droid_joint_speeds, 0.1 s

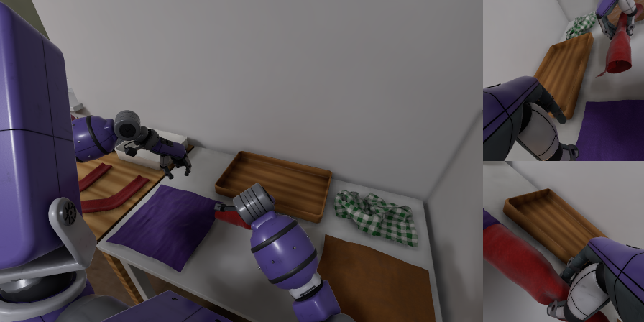R joints 74 39 -39 123 36 -95 44, 516 -134 872, 0 0 -100, 99 14 0, 15, tips 18 24 125, 21 58 125, 4 51 128, -13 49 122. L joints 112 55 -73 102 89 -63 -5, 555 161 932, 0 0 -100, -65 76 0, 21, tips 15 -21 124, 15 -72 125, 6 -44 74, -10 -40 66. Torso joints 344. Base. Camera 72 -302 1468, 71 34 -61, 41 -91 -3

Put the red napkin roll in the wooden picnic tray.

[0.04, -0.07, -0.05, -0.09, -0.03, 0.00, -0.02, 1.00, 0.000, 0.000, 0.000, 0.000, 0.000, 0.000, 0.000, 0.000, 0.000, 0.000, 0.000, 0.000, -0.03, -0.02, 0.00, -0.11, 0.05, 0.02, -0.11, 0.78, 0.000, 0.000, 0.000, 0.000, 0.000, 0.000, 0.000, 0.000, 0.000, 0.000, 0.000, 0.000, 0.000, 0.061, 0.037, 0.00]
